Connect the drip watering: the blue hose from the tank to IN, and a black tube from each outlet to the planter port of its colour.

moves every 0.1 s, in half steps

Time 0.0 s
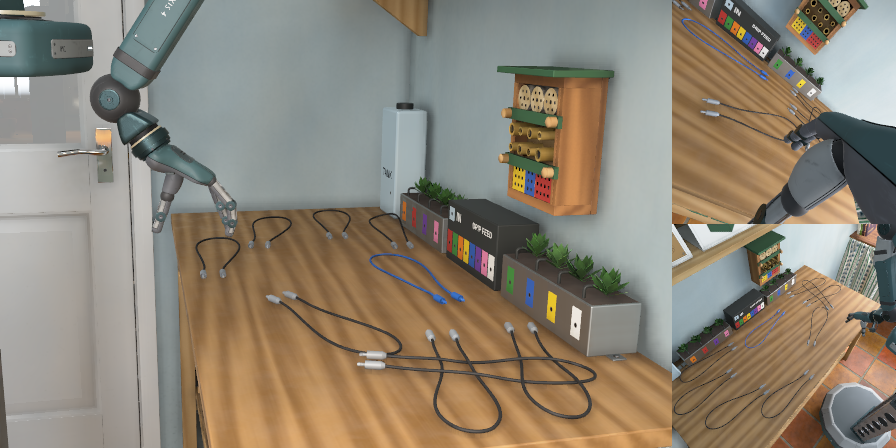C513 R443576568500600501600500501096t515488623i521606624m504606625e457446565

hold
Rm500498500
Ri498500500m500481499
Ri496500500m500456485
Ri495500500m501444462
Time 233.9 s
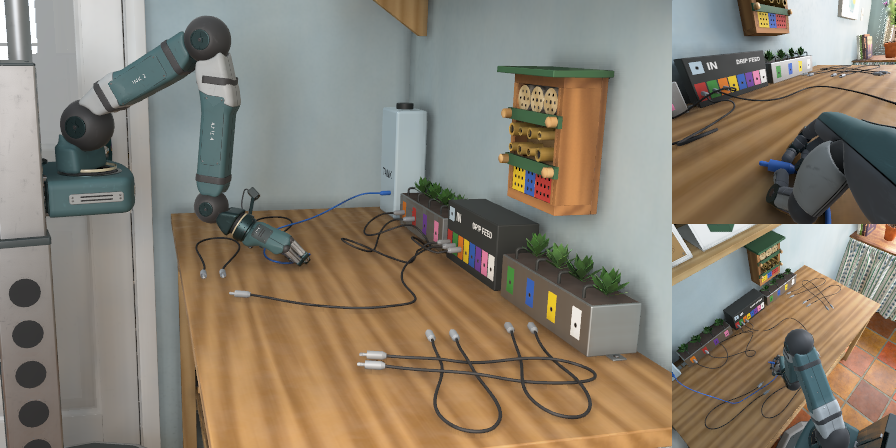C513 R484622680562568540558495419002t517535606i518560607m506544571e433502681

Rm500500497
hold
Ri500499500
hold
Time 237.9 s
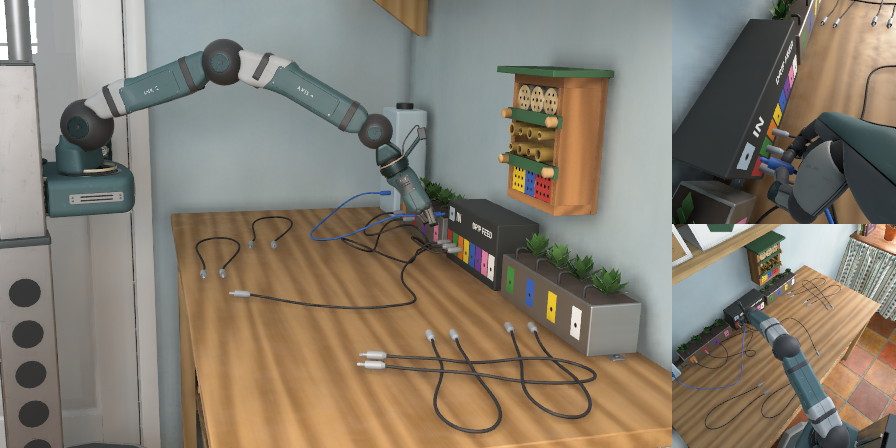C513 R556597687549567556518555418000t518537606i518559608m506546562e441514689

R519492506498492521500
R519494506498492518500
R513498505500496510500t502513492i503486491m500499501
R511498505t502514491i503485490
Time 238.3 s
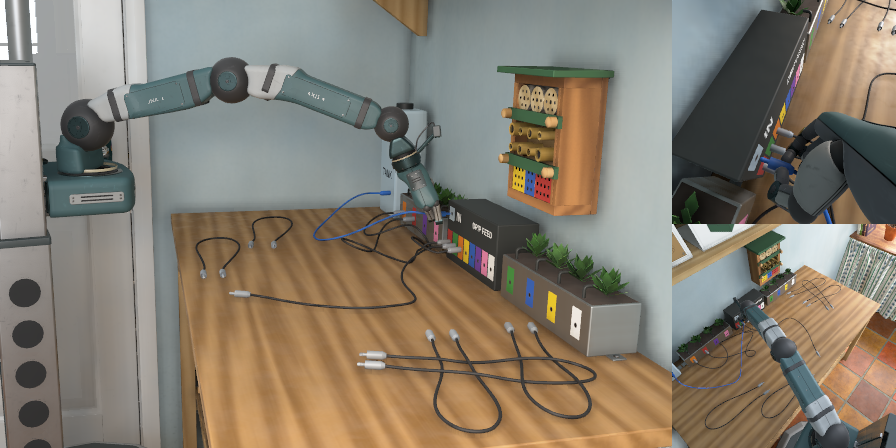C513 R559596688539572557515556419000t518537606i518559608m506545562e445524689

R510498503t501511494i502488493
R510500503i501488493
R510498503t502512493i502487492
R510496503t502515491i503485490
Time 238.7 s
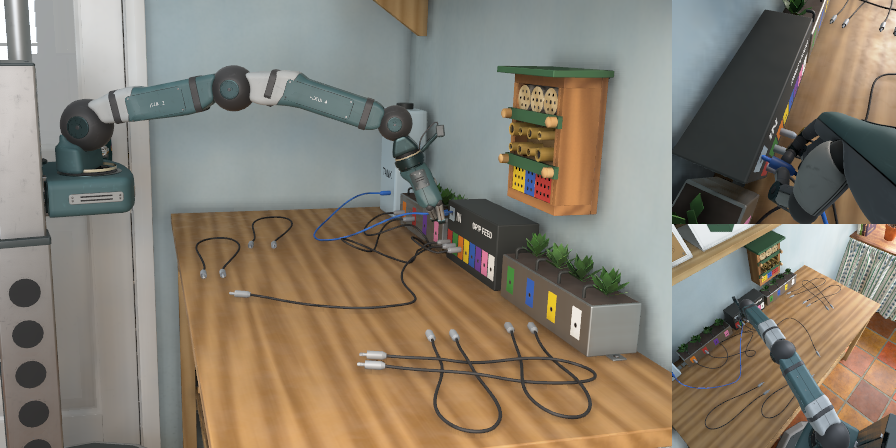C513 R561596688539572557515556419000t517538605i520559608m507545563e446528689

Rt503517489i502482488
Rt505520487i498482488
Rt506522485i501479485
Rt507524483i504477482
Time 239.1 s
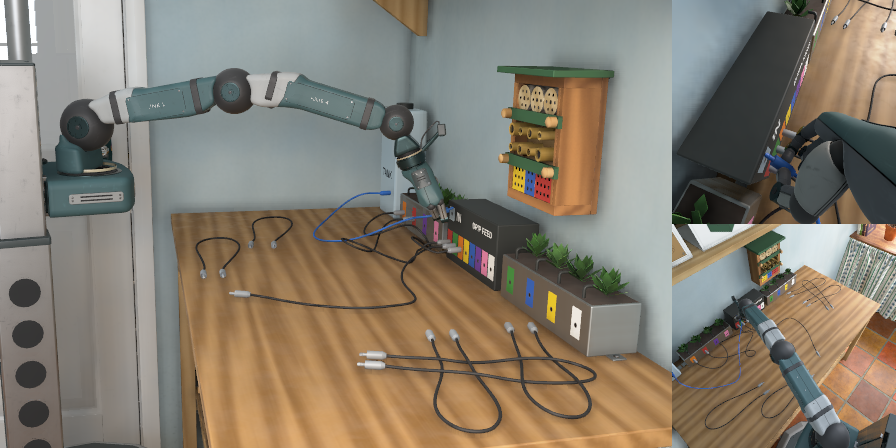C513 R562596688539572557515556419000t516538605i519559608m507545563e446529689

R500500500
R494500499
R492502499
R490502497500500500500t505522485i505478484
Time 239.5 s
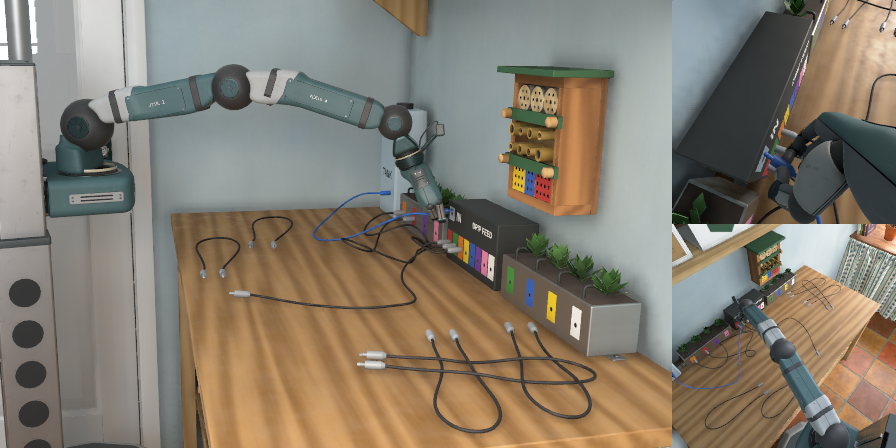C513 R561596688539572557515556419000t518538605i518559607m507545563e446527689

R492500499t503518488i504481487m500501499
R494498499t503515491i503484490m500501498
Rt502511494i502487492
Rt502510495i502488493
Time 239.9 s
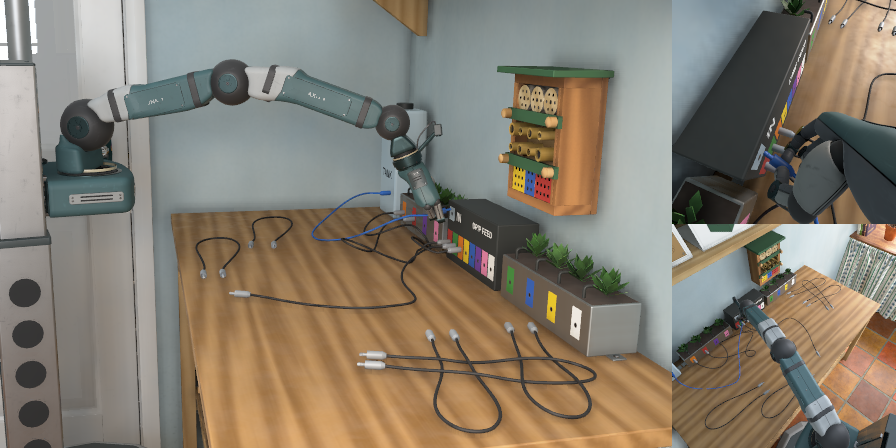C513 R560596688539572557515556419000t518538605i519559608m506546561e445524689

Rm500500501
hold
hold
hold
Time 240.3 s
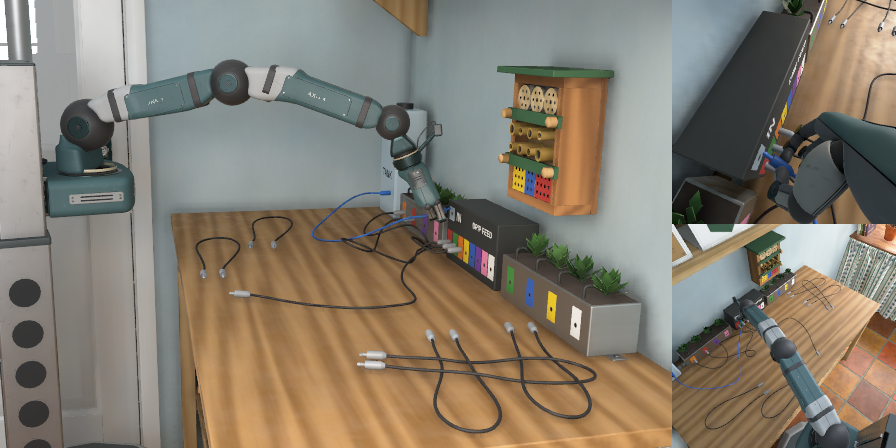C513 R560596688539572557515556419000t518538606i521559608m506546562e445525689

R485496496
R467492492500502500500
R447490484499500498500
R434494476497498495500t503513492i501486491
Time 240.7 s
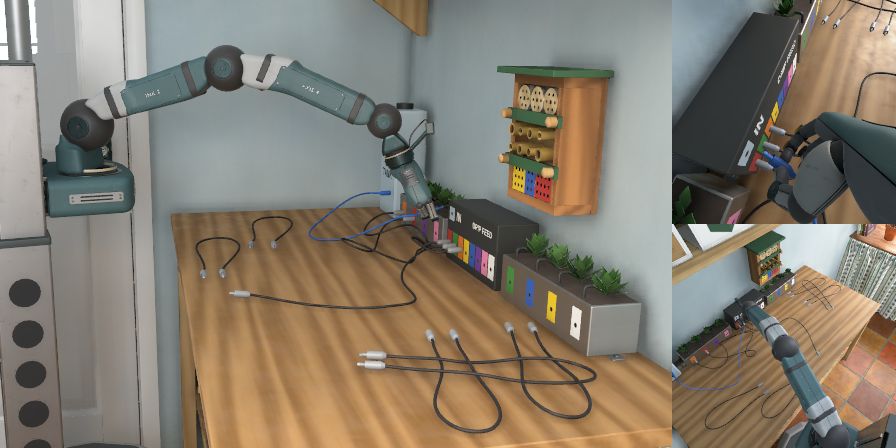C513 R555595687540572557515556419000t518538606i521559608m506546562e441515688

R422508467493494490500t503516490i501483489
R417520456488490484500t504519488i503481487
R412530450484486482500t504521486i505480486
R408532448483486483500t504523484i505478484
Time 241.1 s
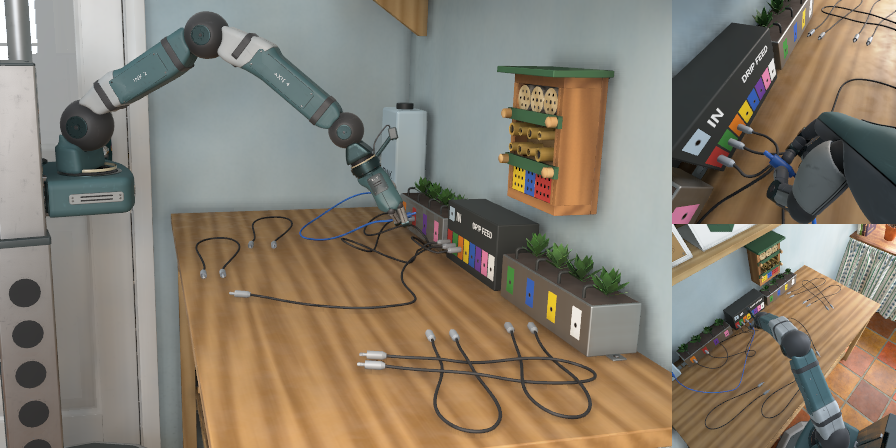C513 R539597679544572554524549416000t519538606i518559607m506546562e431498685

R408532448480488482500t504524483i506477483
R410532447479488481500
R410534447477490482500
R410534447476492483500
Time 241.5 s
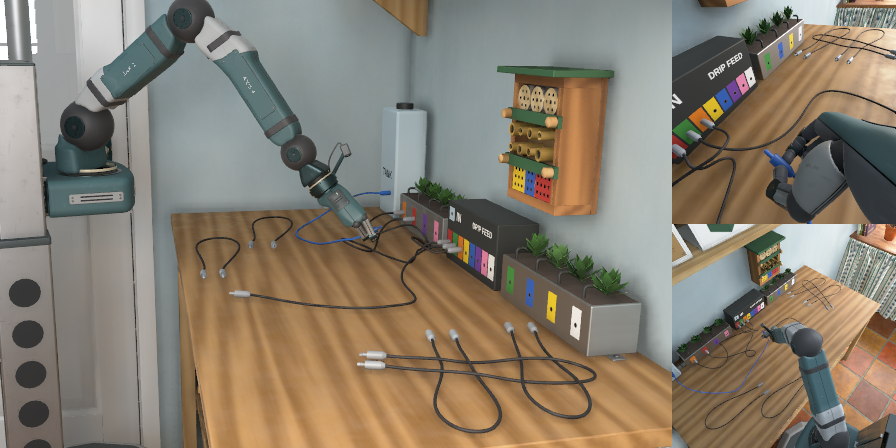C513 R518604667550573546539529413000t520538606i518558607m506546562e424491680

R410532447474492484500
R413532451472494485500
R432534463473492487500
R457534482476490488500
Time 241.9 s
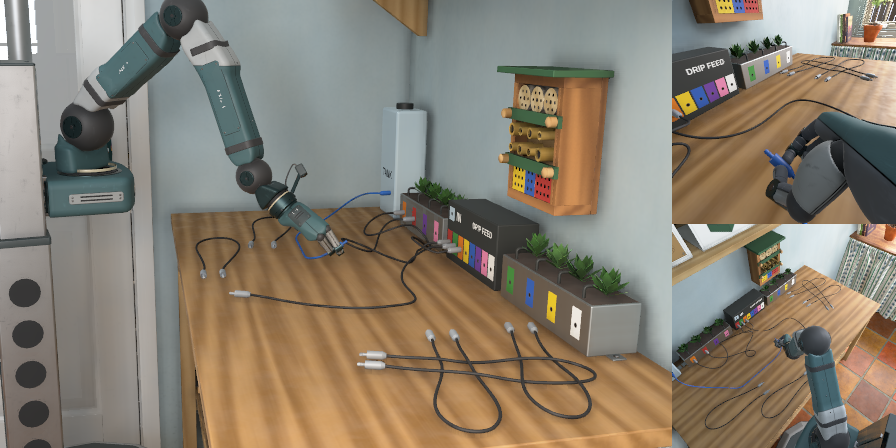C513 R501611657556575535546508411000t520538606i518558607m506546562e423491675

R504528512484488492500
R545520539495486496500t502521486i505480486
R568516554500486500500t501517489i504483489m500500499
R570516556500486500500t501513492i503486491m500500498
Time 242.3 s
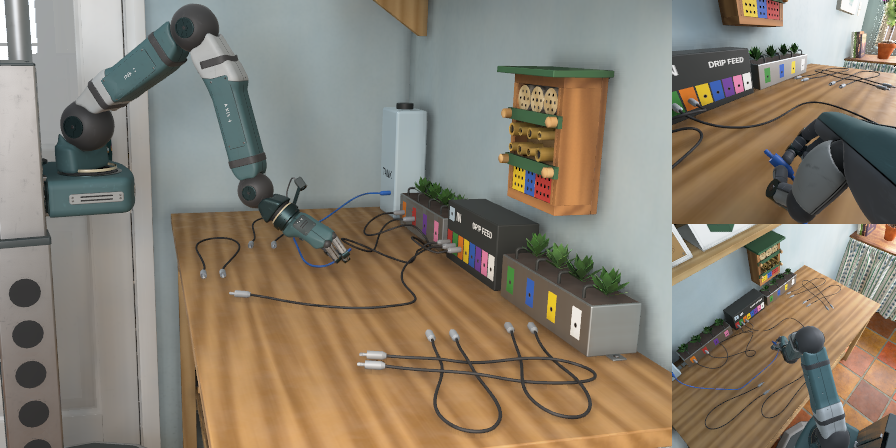C513 R507616663555576535554500416000t520538606i518558607m506546562e428497676

R565518552500488500500t501514491m500500499
R558520547500490500500t502517489i504483489m500500501
R546524536500492500500t502520487i504481487
R530524525500494500500t502522485i505479485
